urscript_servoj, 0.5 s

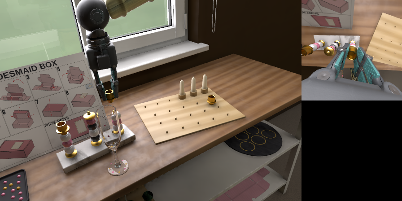R joints 109 21 67 95 107 73 -81, 749 40 950, 0 0 -100, -52 -85 1, 24. Torso joints 614. Camera 207 423 1286, 59 -62 -51, -75 -65 -8
servoj([1.9024, 0.3646, 1.1699, 1.6627, 1.8683, 1.2828, -1.4053])
rq_move(200)
set_torso([0.614])

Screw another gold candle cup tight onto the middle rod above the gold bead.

servoj([1.8825, 0.2531, 1.2291, 1.5556, 1.8875, 1.3284, -1.6596])
rq_move(230)
